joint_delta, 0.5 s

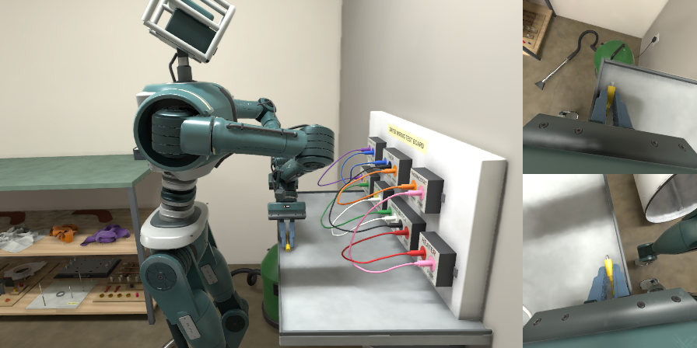R joints 83 -2 -120 100 -94 93 15, 295 -52 15, 0 -52 -85, -100 1 0, 12. L joints 81 58 -124 126 -128 93 -11, 295 346 16, 1 54 -84, 100 -1 0, 12. Torso joints 470. Base. Camera 263 -964 507, -4 96 -29, 100 3 -4

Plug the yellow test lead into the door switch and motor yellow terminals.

R521502519518516512493488 L524523506524507508475488 B500500500
